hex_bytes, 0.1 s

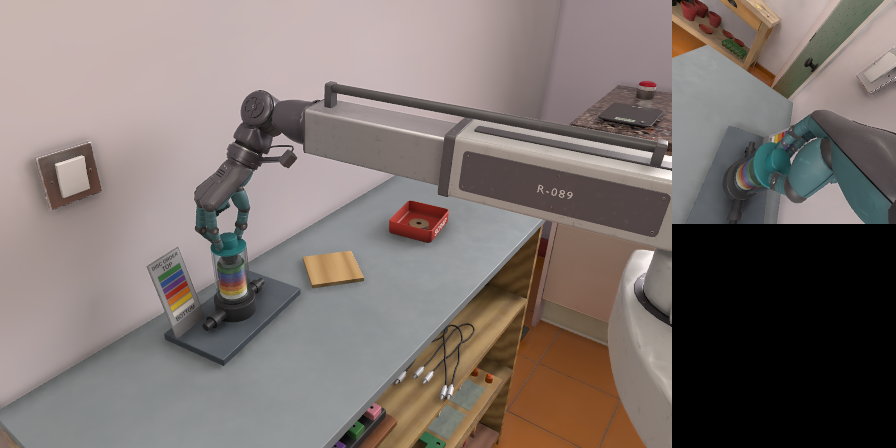R -200 500 855, 0 100 1, -77 1 -64, 25, tips 14 25 122, 24 67 123, 6 65 123, -8 29 65, -17 31 57. Base. Camera 1535, 0 48 87, 100 1 0

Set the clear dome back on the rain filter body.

7FF7F6800806807A4AE2E800800800800800800800800800800800800800800800800800800
